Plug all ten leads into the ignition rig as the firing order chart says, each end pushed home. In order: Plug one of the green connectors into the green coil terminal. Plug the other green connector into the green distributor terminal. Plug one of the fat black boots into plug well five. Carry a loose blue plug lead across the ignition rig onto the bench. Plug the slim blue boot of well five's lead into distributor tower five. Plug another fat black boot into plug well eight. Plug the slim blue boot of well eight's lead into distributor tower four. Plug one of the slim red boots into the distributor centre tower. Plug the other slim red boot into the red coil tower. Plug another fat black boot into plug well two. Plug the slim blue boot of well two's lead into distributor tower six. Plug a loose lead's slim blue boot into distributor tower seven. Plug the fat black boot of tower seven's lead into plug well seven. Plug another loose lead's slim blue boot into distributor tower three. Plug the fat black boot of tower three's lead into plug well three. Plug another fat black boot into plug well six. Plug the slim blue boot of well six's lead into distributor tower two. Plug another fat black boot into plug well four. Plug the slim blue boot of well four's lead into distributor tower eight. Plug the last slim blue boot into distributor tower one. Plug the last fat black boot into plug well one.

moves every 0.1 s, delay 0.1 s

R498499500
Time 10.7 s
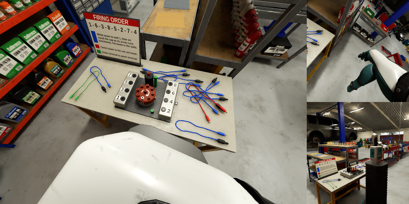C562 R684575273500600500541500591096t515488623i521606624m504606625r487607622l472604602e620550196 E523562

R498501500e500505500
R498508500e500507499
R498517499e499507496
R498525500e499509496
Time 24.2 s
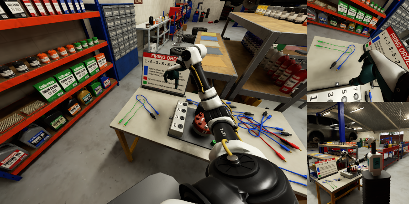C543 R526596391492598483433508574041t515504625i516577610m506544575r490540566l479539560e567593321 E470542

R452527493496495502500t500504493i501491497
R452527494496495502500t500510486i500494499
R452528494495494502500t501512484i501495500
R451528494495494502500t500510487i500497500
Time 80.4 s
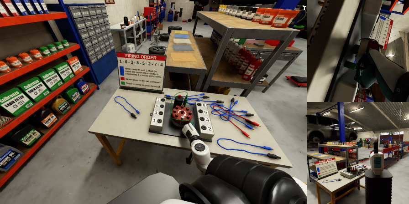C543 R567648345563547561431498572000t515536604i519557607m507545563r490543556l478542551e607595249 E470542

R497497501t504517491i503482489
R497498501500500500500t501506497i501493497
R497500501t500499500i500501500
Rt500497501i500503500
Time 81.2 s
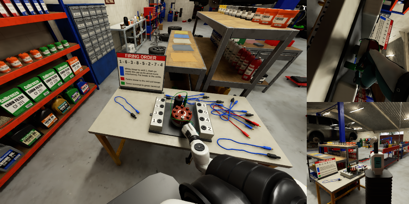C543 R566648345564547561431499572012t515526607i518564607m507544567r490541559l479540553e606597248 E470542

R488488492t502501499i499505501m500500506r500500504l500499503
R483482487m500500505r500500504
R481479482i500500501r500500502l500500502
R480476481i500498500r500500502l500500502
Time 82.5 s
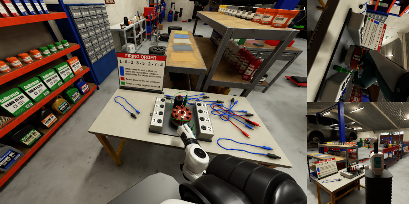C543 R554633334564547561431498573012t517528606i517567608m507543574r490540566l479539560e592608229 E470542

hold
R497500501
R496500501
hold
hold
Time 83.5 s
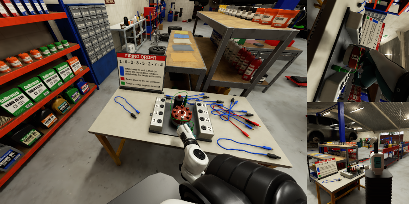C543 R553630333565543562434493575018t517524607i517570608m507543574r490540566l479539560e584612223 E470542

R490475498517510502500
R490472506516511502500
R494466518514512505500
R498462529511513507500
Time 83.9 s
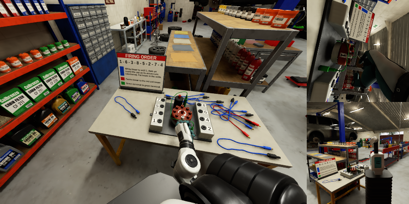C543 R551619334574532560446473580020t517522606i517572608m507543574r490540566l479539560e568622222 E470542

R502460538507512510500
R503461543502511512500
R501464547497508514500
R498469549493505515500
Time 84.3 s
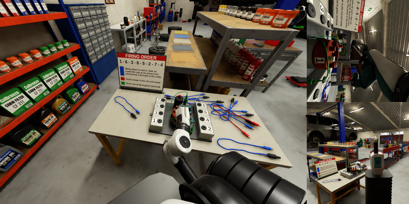C543 R553604349578539550465460585020t517522606i517572608m507543574r490540566l479539560e560632252 E470542

R495475549490503515500
R493481548488503515500
R492488544487504515500
R493492541488504515500
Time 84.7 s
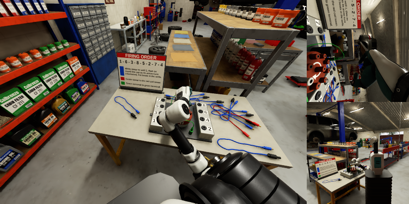C543 R551596368569561539478466591020t517522606i517572608m507543574r490540566l479539560e555628286 E470542

R494495539488505515500
R495496538488505515500
R495497537488506515500
R496498537489505516500
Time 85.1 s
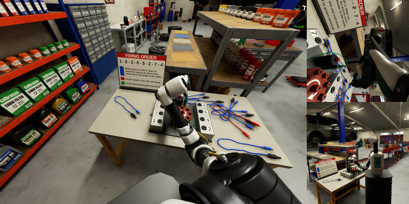C543 R549596384556580522491479597020t517522606i517572608m507543574r490540566l479539560e551617306 E470542

R497498538489505516500
R499498539489504516500
R500498539490504516500
R502498537491503517500
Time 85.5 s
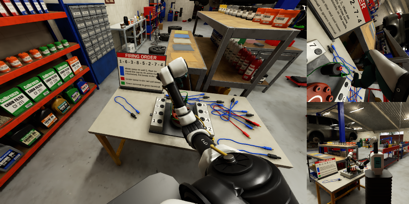C543 R548596399538593504502495600020t517522606i517572608m507543574r490540566l479539560e548604320 E470542

R503498535492503518500
R504498531493502517500
R503498524495502514500
R502498516497501510500
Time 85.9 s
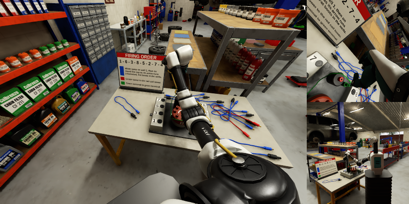C543 R549596412514599492505508600020t517522606i517572608m507543574r490540566l479539560e547591328 E470542

R500498507499501506500
R500498501500500502500
hold
hold
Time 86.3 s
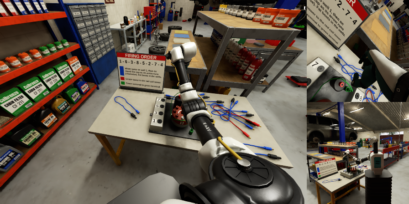C543 R549596416507599489506511599020t517522606i517572608m507543574r490540566l479539560e547588329 E470542

hold
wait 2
R501497497
hold
hold
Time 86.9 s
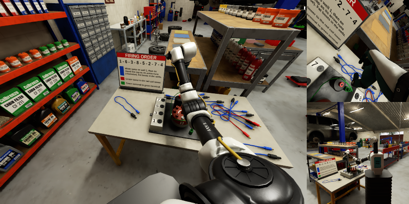C543 R549596415507599489506510599020t517522606i517572608m507543574r490540566l479539560e548588329 E470542

hold
Ri500501500
Rt500497506i499505507
Rt501487515i498517516
Rt500475517i498527515
Rt499470510i500526507
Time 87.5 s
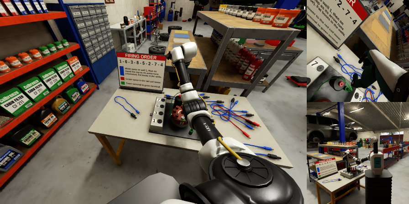C543 R549596415507599489506510599034t518515617i515584621m507543574r490540566l479539560e548588329 E470542

Rt499480503
Rt498491499i501506499
Rt498496499
Ri500501500
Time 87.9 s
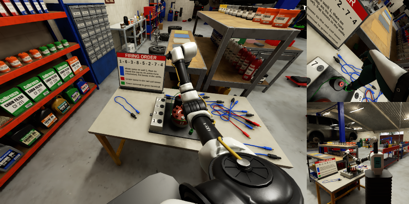C543 R549596415507599489506510599069t516490623i515605624m507543574r490540566l479539560e548588329 E470542

hold
Rt500499500
hold
hold
B501500500
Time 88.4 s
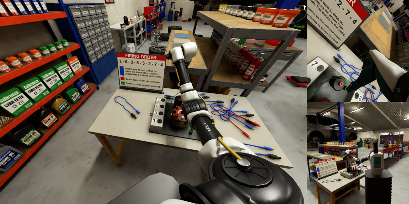C543 R549596415507599489506510599072t515487623i515606624m507543574r490540566l479539560e548588329 E470542

B507495500
B516487500
B523480500
B524480500
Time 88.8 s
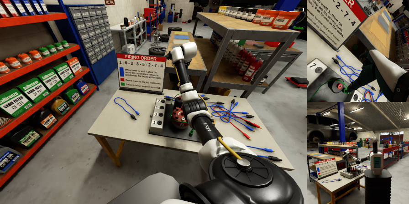C543 R550596416507599490506510599072t515488623i515606624m507543574r490540566l479539560e549588331 E470542

B517486500
hold
hold
hold
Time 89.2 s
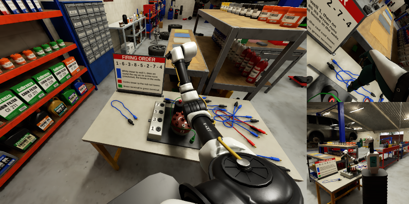C544 R549596414507599489506510599072t515488623i515606624m507543574r490540566l479539560e548589327 E470542

hold
hold
hold
hold
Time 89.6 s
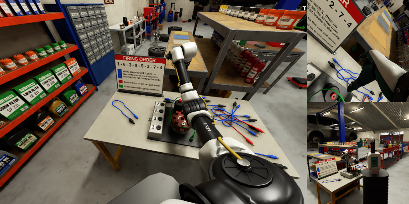C543 R549597416507599489506510599072t515488623i515606624m507543574r490540566l479539560e548588329 E470542

hold
hold
hold
hold
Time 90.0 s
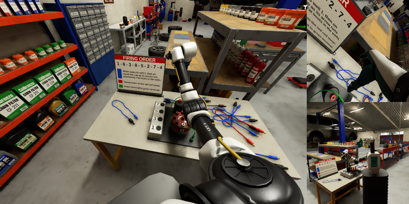C543 R549596415507599490506510599072t515488623i515606624m507543574r490540566l479539560e548588329 E470542

hold
hold
hold
hold
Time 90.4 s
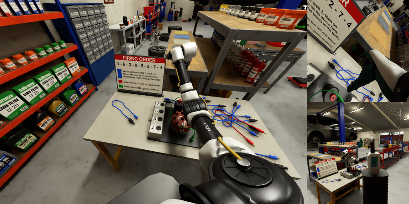C543 R549596415507599489506510599072t515488623i515606624m507543574r490540566l479539560e548588329 E470542

hold
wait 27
R500495504500501502500t500509502i500485502
R501493511501503503500t500512502i500482502
R502498521502505506500t500511501i500484501
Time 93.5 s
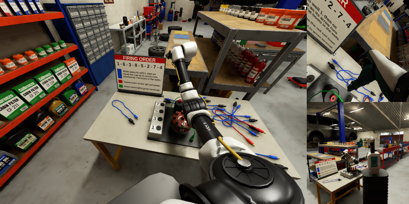C543 R549595418505599490507510599058t515495625i515593626m507543574r490540566l479539560e547586331 E470542

R504506529503506508500t500511500i500489500
R506509531504507510500t500509500i500489500
R506510529505508510500t500510500i500488500
R503518522504507509500t500510500i500489500
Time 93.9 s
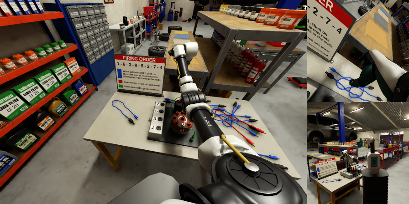C543 R551599430491599494515507599039t515507625i515579626m507543574r490540566l479539560e544577334 E470542

R500527514503505508500t500509500i500495500
R498534506502504507500t500509500i500497500
R498535500502504505500t500504500
R497535494501504504500t501508499i501487498m500500499r500500499l500500499
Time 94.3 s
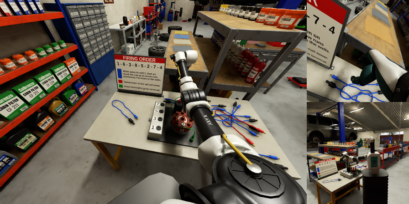C543 R551612435481598497521507598025t515517625i515573626m507543574r490540566l479539560e545578333 E470542

R497535489500504504500t500504500i500499500m499500500r500500499l500500499
R497533483499504504500t501512498i501490498m500500499
R497530479498504504500t499501500i499506501m500500501r500500501l500500501
R495528476498503504500r500500501l500500501
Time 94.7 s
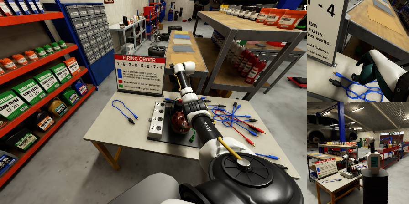C543 R549626429476597497526509596013t516526624i516565625m506543573r490540566l479539559e549591327 E470542

R493528475498502504500i499507501
R492528476498501503500t500498500
R493528480498500502500
R494523486
